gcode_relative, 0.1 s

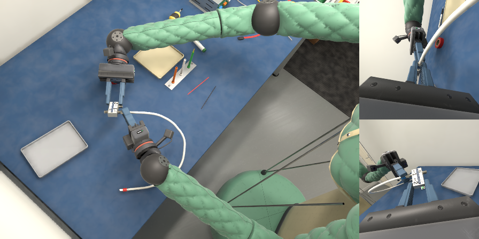R 782 218 133, -53 83 -17, 85 52 -8, 29. L 723 236 148, 86 -49 -14, -13 5 -99, 10. Camera 457 593 1112, 11 -41 -90, -83 -54 14

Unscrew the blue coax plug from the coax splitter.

T1 G91 G1 X0.0 Y0.0 Z0.0 A0.0 B0.0 C0.0 S0.0
T2 G91 G1 X0.0 Y0.0 Z0.0 A0.0 B0.0 C0.0 S25.2
